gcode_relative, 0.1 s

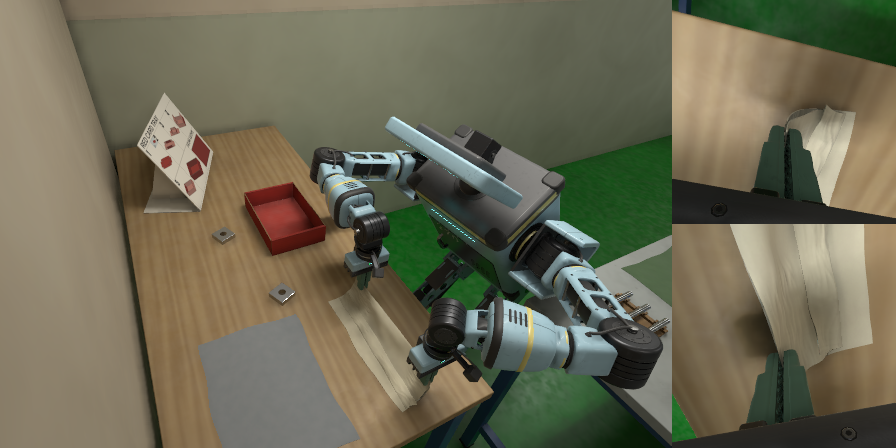R 469 -31 857, 0 0 -100, 99 -11 0, 3. L 511 273 857, -1 0 -100, 99 -11 -1, 3. Base. Camera 993 531 1688, -46 -62 -63, -83 55 6

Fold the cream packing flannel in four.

T1 G91 G1 X5.3 Y-0.7 Z10.0 A0.0 B0.0 C0.0 S4.7
T2 G91 G1 X5.1 Y-1.0 Z9.7 A0.0 B0.0 C0.0 S3.0
